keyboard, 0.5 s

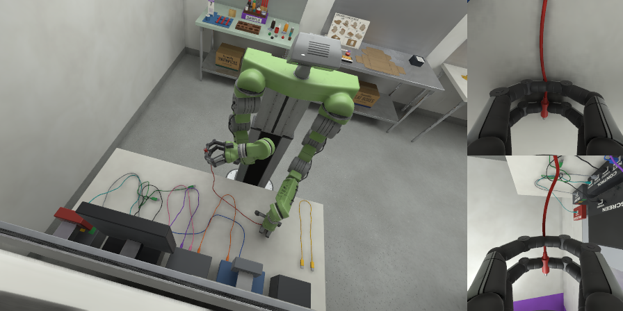R -18 765 539, -94 34 3, -3 0 -100, 0, tips 19 -6 129, 18 5 130, -18 10 129, -18 -10 129. L 330 1127 344, 1 100 -1, 45 0 90, 0, tips 19 5 128, 18 -3 129, -18 -11 129, -18 10 129. Base. Camera 1124, 11 81 58, 99 -14 0

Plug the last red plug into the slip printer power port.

R> d31 f4 s27 q9 l2 L> d14 r37 s3 k1 e8 l1 thumb 0 0 1 index 0 0 2 middle 0 0 1 ring 0 0 1
